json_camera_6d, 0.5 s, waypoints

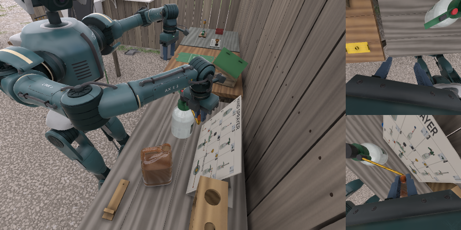R 101 5 643, 12 61 78, 73 48 -48, 16. L -21 -322 941, -5 73 68, -52 56 -64, 59. Base. Camera 746, 3 -74 -68
{"right": {"position": [0.101, 0.005, 0.643], "rotation": [0.673, -0.628, 0.391, 0.730, 0.481, -0.485], "gripper": 0.016}, "left": {"position": [-0.021, -0.322, 0.941], "rotation": [0.851, 0.388, -0.354, -0.524, 0.564, -0.638], "gripper": 0.059}, "base": [0.000, 0.000, 0.000]}

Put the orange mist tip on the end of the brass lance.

{"right": {"position": [0.102, 0.006, 0.644], "rotation": [0.889, -0.422, 0.176, 0.426, 0.624, -0.655], "gripper": 0.000}, "left": {"position": [-0.021, -0.322, 0.941], "rotation": [0.851, 0.389, -0.354, -0.524, 0.564, -0.638], "gripper": 0.059}, "base": [0.000, 0.000, 0.000]}
